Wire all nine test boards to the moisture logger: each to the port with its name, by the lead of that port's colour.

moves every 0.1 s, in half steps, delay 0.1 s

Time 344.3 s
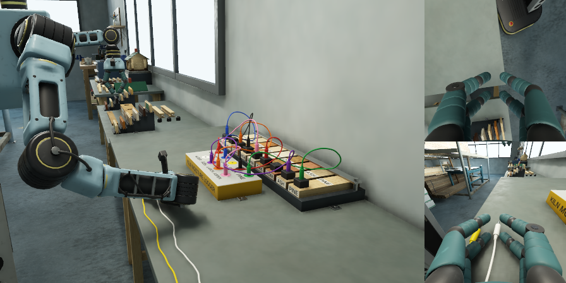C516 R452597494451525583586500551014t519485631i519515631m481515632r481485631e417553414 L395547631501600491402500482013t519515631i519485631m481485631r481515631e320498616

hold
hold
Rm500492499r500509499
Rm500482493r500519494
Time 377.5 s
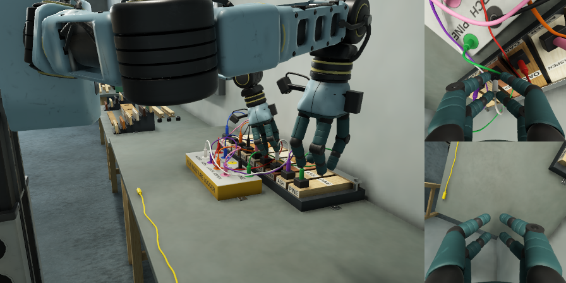C516 R539547392494600506571500570014t519485631i519515631m481515631r481485631e485501338 L538575502530595489534500594014t519515631i519485631m481491630r481509630e454505542

L498506500
L498508500
L498508502
hold
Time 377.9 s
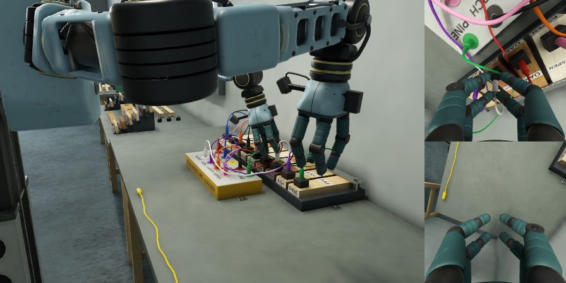C516 R539547392494600506571500570014t519485631i519515631m481515631r481485631e485501338 L538575502530595489534500594014t519515631i519485631m481491630r481509630e455505542

hold
hold
L496506504
L496508504
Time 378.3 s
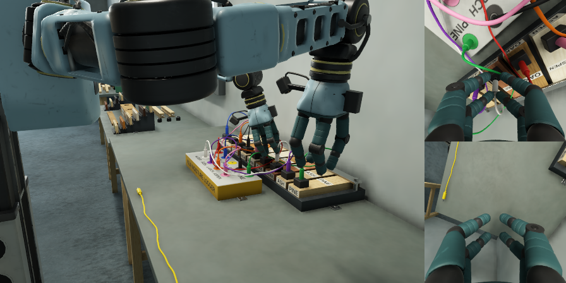C516 R539547392494600506571500570014t519485631i519515631m481515631r481485631e485501338 L538576502530595489534500594014t519515631i519485631m481491630r481509630e455506542

L496512504
L496516504
L496520504
L498520502
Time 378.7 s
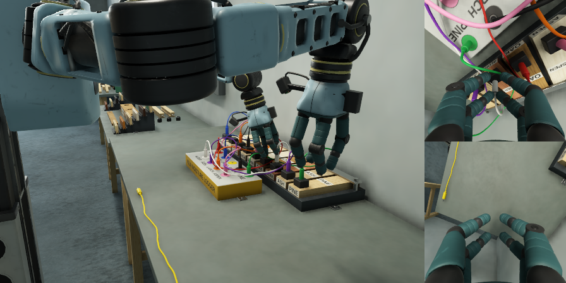C516 R539547392494600506571500570014t519485631i519515631m481515631r481485631e485501338 L538577502531595489534500594014t519515631i519485631m481491630r481509630e454506542

L496524502
L496528502
L496530502
L500530502
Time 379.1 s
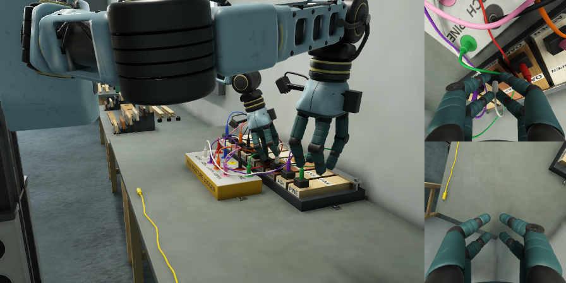C516 R538547392494600506571500570014t519485631i519515631m481515631r481485631e485501338 L538579502531594489534500594014t519515631i519485631m481491629r481509629e454507542

hold
hold
L498518504
L498510504
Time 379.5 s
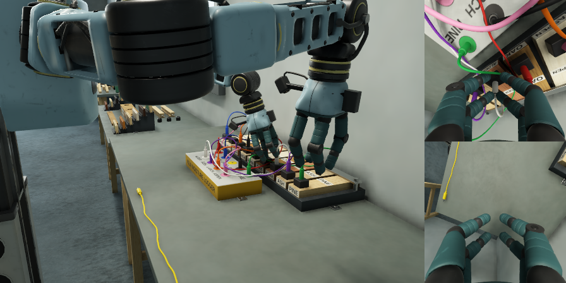C516 R538547392494600506571500570014t519485631i519515631m481515631r481485631e485501338 L538579502532594488534500594014t519515631i519485631m481491629r481509629e454508541

L498502504
L498494502
L498492502
hold
